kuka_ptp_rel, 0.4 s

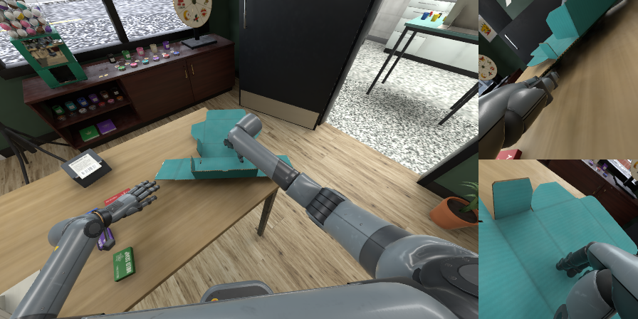R joints 39 13 -36 71 22 -67 22, 667 -46 41, -11 -4 -99, 94 33 -11, 96, tips 17 -13 122, 29 104 124, 6 107 124, -18 107 121. L joints -26 36 1 118 60 -43 -31, 439 327 1, 21 -13 -97, -85 46 -25, 28, tips 58 -103 74, 33 -143 97, 6 -153 101, -22 -144 97. Torso joints 692. Base. Head -6 50. Camera 127 -7 641, 63 -6 -77, -10 -100 0

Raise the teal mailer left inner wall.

R: PTP_REL {A1 1.22, A2 -0.58, A3 -0.15, A4 -2.49, A5 0.74, A6 0.10, A7 -0.49}
L: PTP_REL {A1 6.79, A2 -2.25, A3 -4.31, A4 -5.27, A5 -4.71, A6 0.25, A7 2.48}
L: GRIP(28.0)
